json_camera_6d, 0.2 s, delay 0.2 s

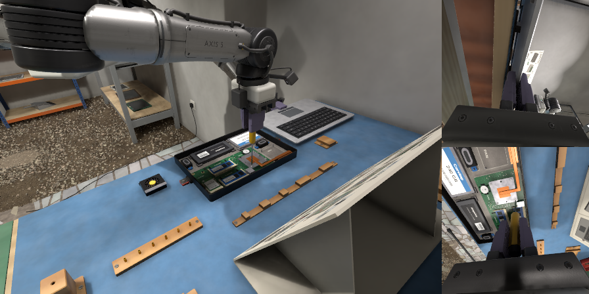R 76 -56 564, 7 84 54, 54 42 -73, 16. L 244 -154 943, 55 42 -72, -6 -84 -54, 5. Base. Camera 406, -7 -84 -54
{"right": {"position": [0.076, -0.056, 0.564], "rotation": [0.837, -0.341, 0.429, 0.544, 0.420, -0.726], "gripper": 0.016}, "left": {"position": [0.244, -0.154, 0.943], "rotation": [0.831, -0.345, 0.436, -0.064, -0.839, -0.541], "gripper": 0.005}, "base": [0.000, 0.000, 0.000]}

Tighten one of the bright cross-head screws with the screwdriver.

{"right": {"position": [0.074, -0.057, 0.565], "rotation": [0.015, -0.542, 0.841, 0.997, -0.051, -0.050], "gripper": 0.000}, "left": {"position": [0.244, -0.155, 0.942], "rotation": [0.831, -0.347, 0.435, -0.068, -0.839, -0.540], "gripper": 0.000}, "base": [0.000, 0.000, 0.000]}
